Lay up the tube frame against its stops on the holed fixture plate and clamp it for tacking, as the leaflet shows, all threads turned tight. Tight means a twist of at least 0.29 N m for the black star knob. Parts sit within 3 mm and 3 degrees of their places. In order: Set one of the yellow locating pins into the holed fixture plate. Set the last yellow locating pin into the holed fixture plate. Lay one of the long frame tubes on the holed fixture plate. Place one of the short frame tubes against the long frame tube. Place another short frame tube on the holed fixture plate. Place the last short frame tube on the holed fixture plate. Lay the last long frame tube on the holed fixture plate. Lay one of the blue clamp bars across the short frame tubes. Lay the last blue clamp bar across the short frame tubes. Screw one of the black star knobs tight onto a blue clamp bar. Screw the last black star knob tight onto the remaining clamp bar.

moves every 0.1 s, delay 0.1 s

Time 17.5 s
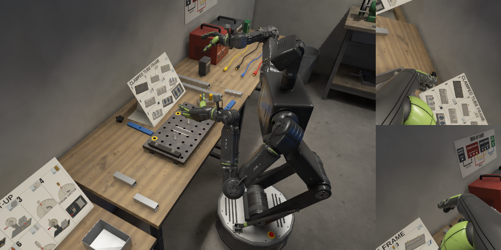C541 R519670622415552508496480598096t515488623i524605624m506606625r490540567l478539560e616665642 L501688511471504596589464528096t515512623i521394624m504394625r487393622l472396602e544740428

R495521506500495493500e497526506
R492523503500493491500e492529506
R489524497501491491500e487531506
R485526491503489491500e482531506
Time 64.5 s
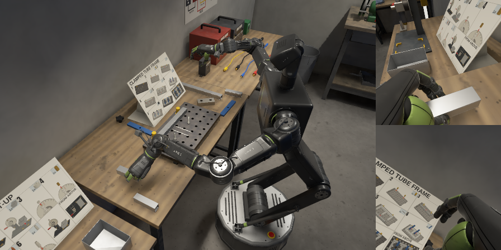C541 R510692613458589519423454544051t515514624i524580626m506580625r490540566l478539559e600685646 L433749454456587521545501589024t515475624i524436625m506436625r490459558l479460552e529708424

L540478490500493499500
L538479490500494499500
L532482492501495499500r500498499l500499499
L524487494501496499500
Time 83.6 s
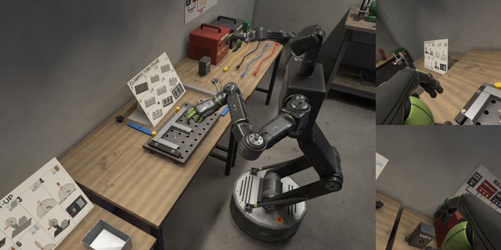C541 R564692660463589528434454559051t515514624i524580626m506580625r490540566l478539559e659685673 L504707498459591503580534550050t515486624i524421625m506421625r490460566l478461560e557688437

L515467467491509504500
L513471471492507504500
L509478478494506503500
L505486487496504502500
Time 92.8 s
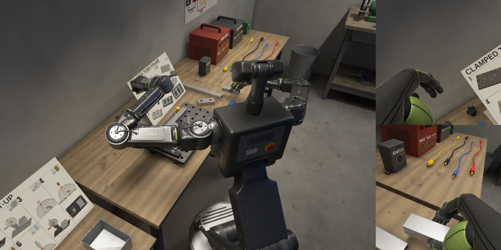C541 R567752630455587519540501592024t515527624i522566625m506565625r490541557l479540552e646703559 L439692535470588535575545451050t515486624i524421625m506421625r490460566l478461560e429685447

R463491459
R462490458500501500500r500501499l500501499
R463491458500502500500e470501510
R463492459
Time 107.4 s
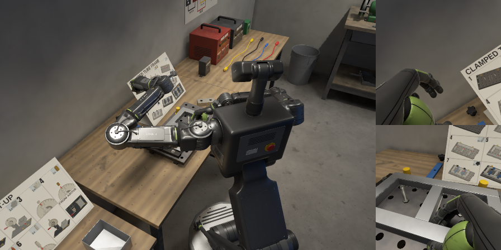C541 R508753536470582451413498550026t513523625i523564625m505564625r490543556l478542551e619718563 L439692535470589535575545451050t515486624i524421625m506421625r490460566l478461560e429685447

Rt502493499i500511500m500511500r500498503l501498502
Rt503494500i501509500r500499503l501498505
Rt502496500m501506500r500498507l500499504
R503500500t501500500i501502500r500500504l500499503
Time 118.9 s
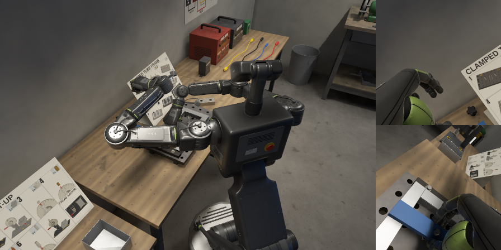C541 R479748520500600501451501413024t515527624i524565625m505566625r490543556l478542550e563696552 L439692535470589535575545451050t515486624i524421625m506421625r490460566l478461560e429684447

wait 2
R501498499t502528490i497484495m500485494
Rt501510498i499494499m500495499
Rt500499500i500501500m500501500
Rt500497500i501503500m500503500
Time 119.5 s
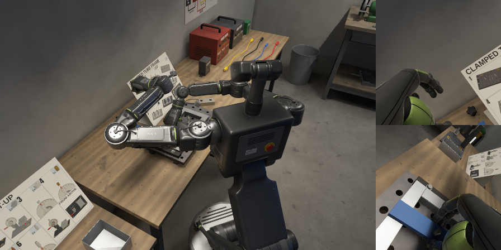C541 R479748520500600501451500413025t515526624i524566625m506566625r490543556l478542550e563697552 L439692535470588535575545451050t515486624i524421625m506421625r490460566l478461560e429684447

Rt500496500i500505500m500505500
Rt500487499i500515499m500514499r500498504l500498504
Rt500489500i500512500m500511500r500499503l500499503
Rt500493500i500507500r500498507l501498506
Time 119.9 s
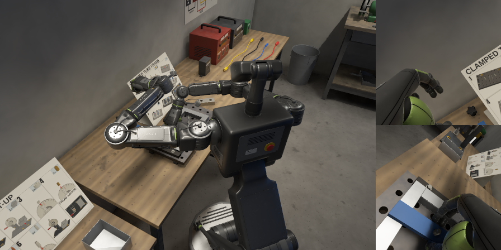C541 R479748520500600501451500413037t515520624i524572626m506572626r490543556l478541551e563697552 L439692535470588535575545451050t515486624i524421625m506421625r490460566l478461560e429684447

R502498500t500499500r500499504l501499502 Lt500503500i500497500m500497500
R506488500501500504500t500501500r500500504l501498503 L500503500499504499500
R511475502503500509500r500500502l501499503e519487515 L498510501498508498500
R524468506506500513500r500500502e535481524 L495516502497513498500
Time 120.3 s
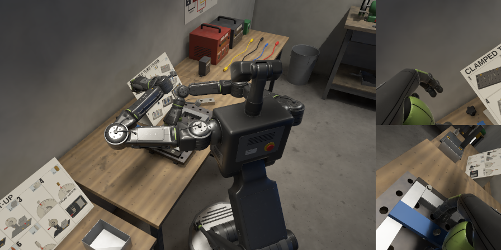C541 R480746520498600501451500413051t515514624i524579626m506580626r490541562l479539556e564696553 L439693535471589535574544449054t515488624i524419625m506418625r490460566l478461560e429685446

R538467509508500515500m501500500r500500502e551480529 L494520502496516497500
R547469511508500516500r500500502e560484527 L494521502496517497500
R549471512507499516500r500499501l500501501e563486521 L494521503496518498500
R549474514506498514500r500499501 L493522504495518498500
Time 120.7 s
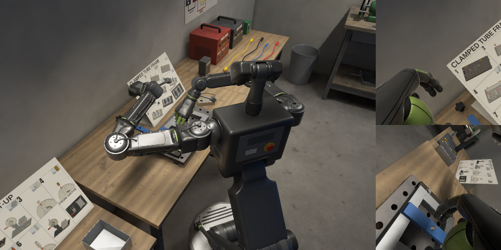C541 R493733525476596512451499413051t515514624i524579626m506579626r490541565l479538559e585688564 L436701536483592535563538432056t515488624i524418625m506418625r490460566l478461560e431687434

R550478516505498511500 L492523504495518498500
R551480518505499507500 L492523504495518498500
R550483519504500502500e555495499 L493523503495518499500
R550485520504500498500e550492495 L493522503495518499500
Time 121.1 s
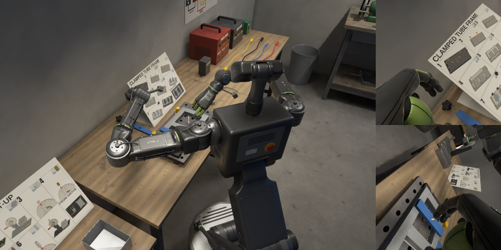C541 R514723532459589520453498412050t515514624i524579626m507579626r490540566l479539559e613686569 L433712538495595531543530415056t515489624i524418625m506418625r490460566l478461560e432688428

R550486521505500496500e547493492 L494522504495517500500
R551488522505501495500e545493488 L494523504494518500500
R550487523505501494500e544492486 L494521504494518501500
R550489522504501493500e540496485 L495522504495518501500
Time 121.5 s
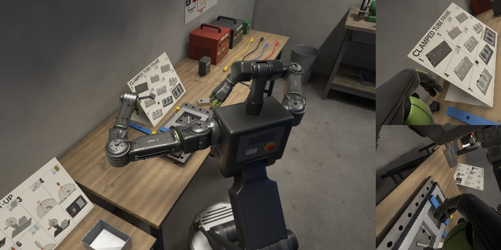C541 R535716541462589527452506412050t515514624i524579626m507579626r490540566l479539559e635682565 L430722540503597523519522404056t515489624i524418625m506418625r490460566l478461560e432688429

R550489522504502493500e537496483 L494522504495518502500
R551491523505502492500e535495481 L494523504495518502500
R551491524505503491500e531497481 L495524504494518502500
R550490524504503489500e526497483 L495522504495518503500
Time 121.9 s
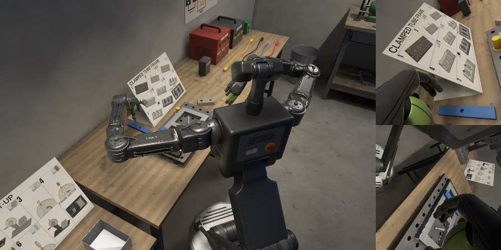C541 R556712551471590534451517414050t515514624i524579626m507579626r490540566l479539559e652681557 L428733541506599514493514401056t515489624i524418625m506418625r490460566l478461560e430689436

R550491524503504488500e521495484 L495521504495518504500
R550492524502504489500e519497484 L494522504495518504500
R550492524502503490500e520499483 L495522504496518504500
R550493524502503492500 L498527507496516503500
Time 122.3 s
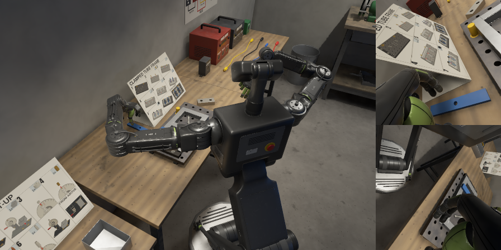C541 R578709562486591540450529418050t515514624i524579626m507579626r490540566l479539559e663680549 L425743543504600505466506406056t515489624i524418625m506418625r490460566l478461560e429692446

R549493523502502494500 L501531510497514503500
R542494519502501496500 L504530512498510503500
R531496514502500497500 L506524511
R518497508 L505513507
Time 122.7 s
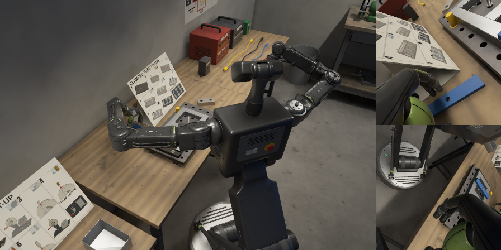C541 R598706572495590543450535421050t515514624i524579626m507579626r490540566l479539559e671681541 L424756547501600500447500415056t515489624i524418625m506418625r490460566l478461560e429696457

L502504502
hold
hold
hold
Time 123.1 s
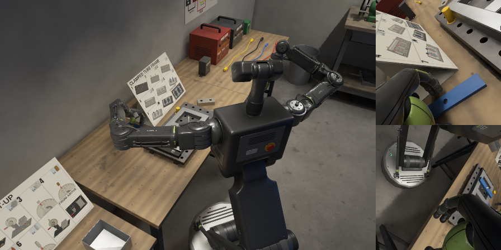C541 R602706574496590544451537421050t515514624i524579626m507579626r490540566l479539559e672681540 L425759549500600500447500415056t515489624i524418625m506418625r490460566l478461560e429698459

L501499499
hold
R500500499
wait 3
L503501503500501500500t500494500i500505500m500505500
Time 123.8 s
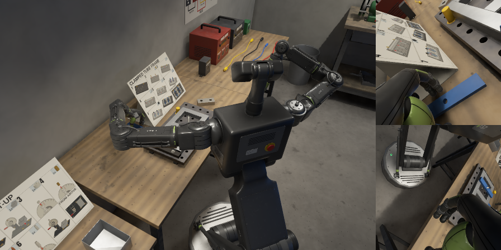C541 R602706574496590544451537421050t515514624i524579626m507579626r490540566l479539559e672681540 L425759549500600500447500415056t515489624i524418625m506418625r490460566l478461560e429698459

L505505506
L506508507i500505500
L504509505t500496500i500505500m500505500
L503509502501500500500t500496500i500505500
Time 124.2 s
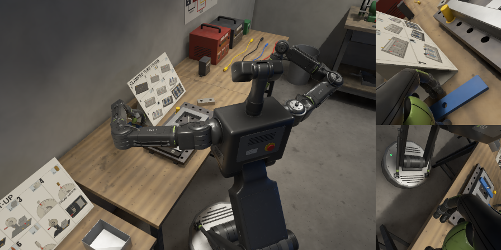C541 R602706574496590544451537421050t515514624i524579626m507579626r490540566l479539559e672681540 L427762552500600499446500416045t515483624i524423625m506422625r490460566l478461560e429699461

L502508500i500505500m500504500
L501505500t500497500i500505500m500504500
L501503500t500497500i500505500m500504500
Lt500496500i500505500m500504500
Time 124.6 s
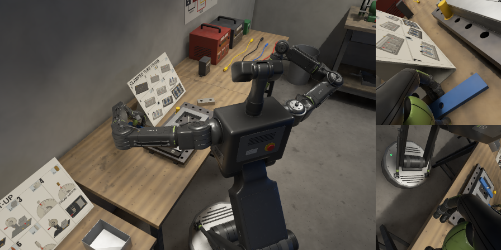C541 R602706574496590544451537421050t515514624i524579626m507579626r490540566l479539559e672681540 L428766552500600500446500416036t515480624i524429625m506428625r490460566l478461560e430700462

Li500505500m500504500
R500499500 Lt500495500i499500500m500504500
Lt500496500i500499500m500504500
Lt500496500m500505500
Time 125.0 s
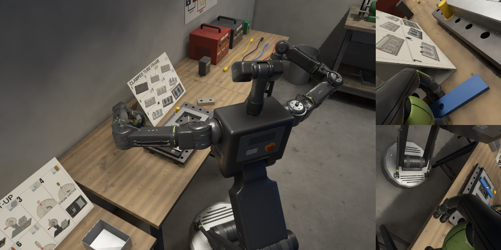C541 R602706574496590544451537421050t515514624i524579626m507579626r490540566l479539559e672681540 L428765552500600500446500416030t515477624i524432626m506432625r490460566l478461560e430701463

Lt500495500m500499500
Lt500495500m500499500
Lt500491498i499505499m500505498
Lt502478493i498512497m499514495r500499498l501499498
Lt503465486i498519494m499520492r500500497
Lt504463484i498519494m499521491l501499497
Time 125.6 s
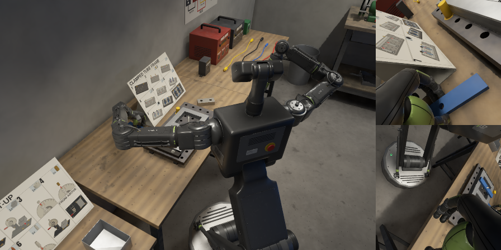C541 R602706574496590544451537421050t515514624i524579626m507579626r490540566l479539559e672681540 L428765552500600500446500416026t515473624i523433625m506433625r490460566l478461559e430701463

Lt504463484r500500497
Lr500500497l501500498
Ll500500498
Lr500500497l500500498
L500500498
L499494496r500499497l500499498
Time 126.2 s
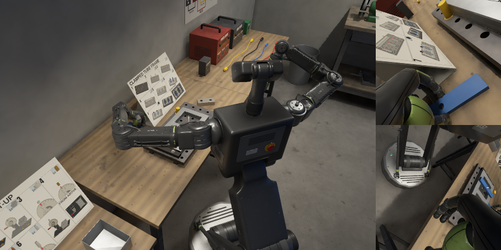C541 R602706574496590544451537421050t515514624i524579626m507579626r490540566l479539559e672681540 L428766552500600500446500416024t516473624i524434625m506434625r490460561l479460555e430701463

L498486493
L497472490502500501500
L499460486503499503500r500499498l500499498
L510453483504497503500
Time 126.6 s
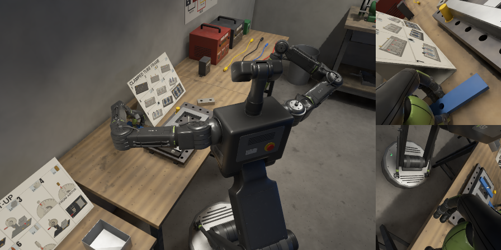C541 R602706574497590544451537421050t515514624i524579626m507579626r490540566l479539559e672681540 L427761550500600501446500416024t516472624i524434625m506434625r490459558l478459553e429699459

L523453483504496502500
L534457486505496502500r500499499
L540463490505496502500
L547471496506497502500
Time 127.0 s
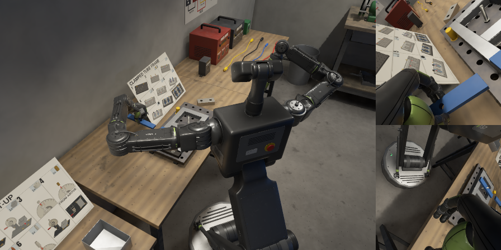C541 R602706574496590544451537421050t515514624i524579626m507579626r490540566l479539559e672681540 L434743543495600507450504413024t516472624i524434625m506434625r490458556l478458551e429692446

L551479501505499501500
L554487506502500498500e498498511
L554492510498500496500e497498524
L553496512495501496500e498500535
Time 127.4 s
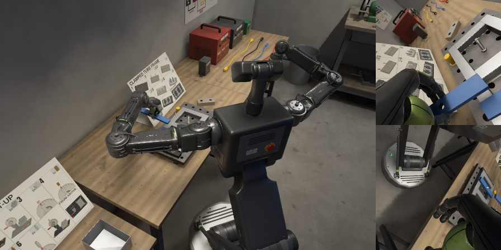C541 R602706574496590544451537421050t515514624i524579626m507579626r490540566l479539559e672681540 L455734543494599513453509412024t516472624i524434625m506434625r490458556l478458551e429691444

L553498513494501496500e499501540
L553499514495501496500
L553500513495502497500
L550503512495502499500
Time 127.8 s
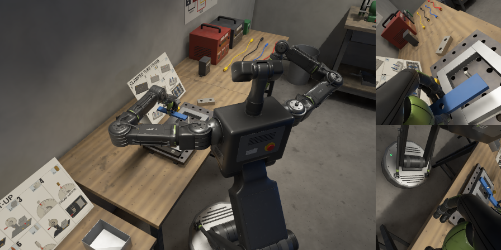C541 R602706574497590544451537421050t515514624i524579626m507579626r490540566l479539559e672681540 L478734549499600505452504412024t516472624i524434625m506434625r490458556l478458551e429691460

L545507511496501500500
L530511507
L515514502
L504509499
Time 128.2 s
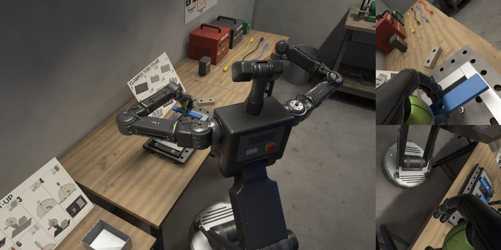C541 R602706574496590544451537421050t515514624i524579626m507579626r490540566l479539559e672681540 L497738554500600499450499413024t516472624i524434625m506434625r490458556l478458551e432693477

hold
hold
hold
hold
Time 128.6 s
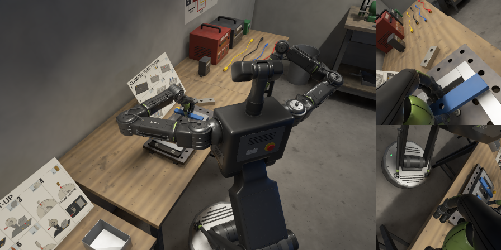C541 R602706574496590544451537421050t515514624i524579626m507579626r490540566l479539559e672681540 L498741554500600500450500413024t516472624i524434625m506434625r490458556l478458551e432694478

L500498499
L500498499
L501498500
hold
hold
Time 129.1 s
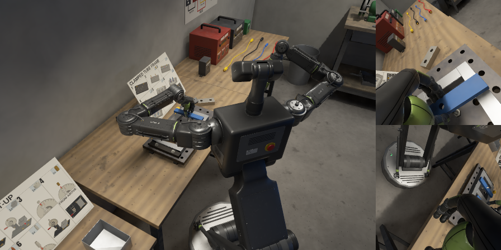C541 R602706574496590544451537421050t515514624i524579626m507579626r490540566l479539559e672681540 L498741554500600500450500413024t516472624i524434625m506434625r490458556l478458551e433695478

hold
L499498498500501501500
hold
L499499498500501500500
L499500498
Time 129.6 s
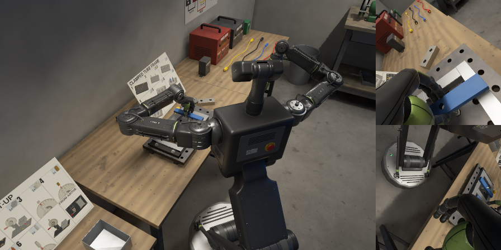C541 R602706574496590544451537421050t515514624i524579626m507579626r490540566l479539559e672681540 L498741554499600499450499414024t516472624i524434625m506434625r490458556l478458551e433695479

L500501498
L500501499
L500501499
L500501499
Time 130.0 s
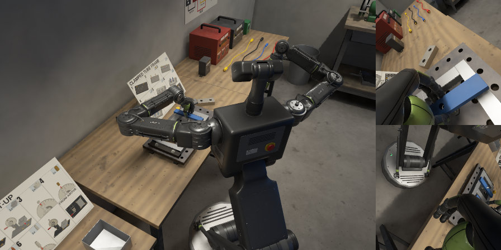C541 R602706574496590544451537421050t515514624i524579626m507579626r490540566l479539559e672681540 L498742554500600499449499414024t516472624i524434625m506434625r490458556l478458551e432695478

hold
hold
hold
L500504499e500500500
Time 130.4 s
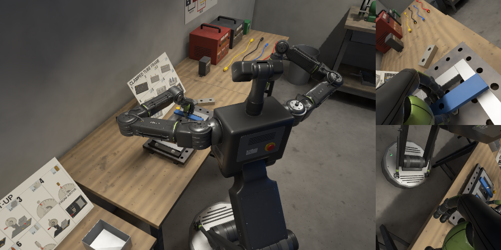C541 R602706574496590544451537421050t515514624i524579626m507579626r490540566l479539559e672681540 L498743554500600499449499414024t516472624i524434625m506434625r490458556l478458551e433696478

L500510499e500501500
L500510499
L500506499
L500502499
